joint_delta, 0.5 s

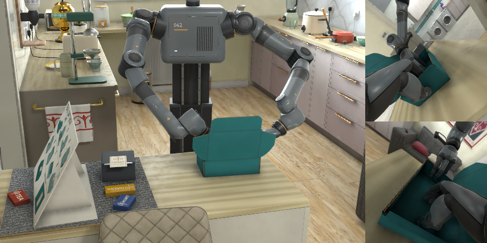R joints 63 22 -95 53 -49 38 99, 519 74 899, 0 0 -100, -7 100 0, 45, tips 17 16 123, 26 77 125, 6 77 125, -13 40 67. L joints 15 62 -38 96 117 -44 -92, 485 219 916, 23 -27 -94, -9 95 -30, 5, tips 15 -37 123, 24 -58 124, 6 -59 123, -14 -43 55. Torso joints 827. Base. Camera 2188 -119 1686, -94 3 -34, 3 100 0

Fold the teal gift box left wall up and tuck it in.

R497478488465497508497501t501502500i500502500m500503501r500500500 L570493431471452473626495t503485495i500507497m500505498r500500501 T498 B500500500
